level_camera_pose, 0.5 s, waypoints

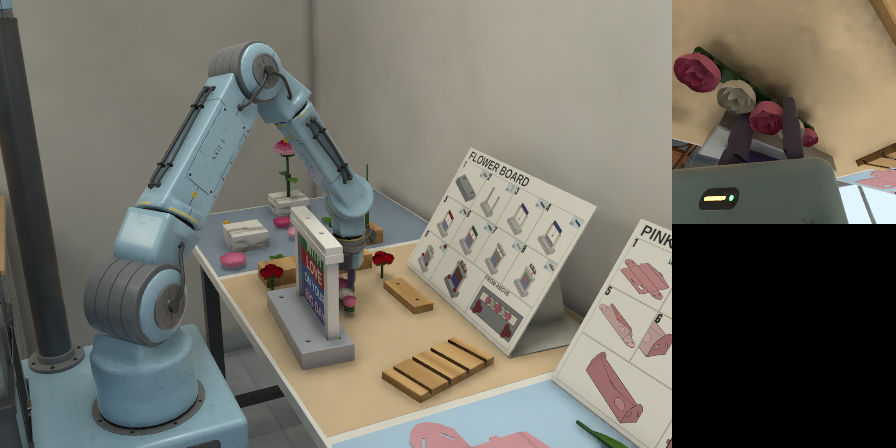R 19 630 1272, 0 100 0, 96 0 -30, 32. Base. Camera 663, 0 36 93, 100 1 0
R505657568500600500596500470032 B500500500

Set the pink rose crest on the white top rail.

R507638570500600500596500470026
